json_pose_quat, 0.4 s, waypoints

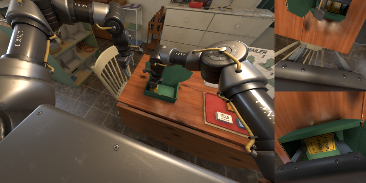R 553 56 773, 0 0 -100, 100 0 0, 84. L 546 236 911, 13 -9 -99, -99 -1 -13, 87. Base. Head 20 55. Camera 118 25 1319, 54 20 -81, 34 -94 0
{"right": {"position": [0.553, 0.056, 0.773], "rotation": [0.001, -0.706, -0.708, -0.002], "gripper": 0.084}, "left": {"position": [0.546, 0.236, 0.911], "rotation": [0.015, -0.707, 0.703, -0.077], "gripper": 0.087}, "base": [0.000, 0.000, 0.000], "head": [0.351, 0.952]}

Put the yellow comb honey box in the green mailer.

{"right": {"position": [0.553, 0.056, 0.772], "gripper": 0.099}}
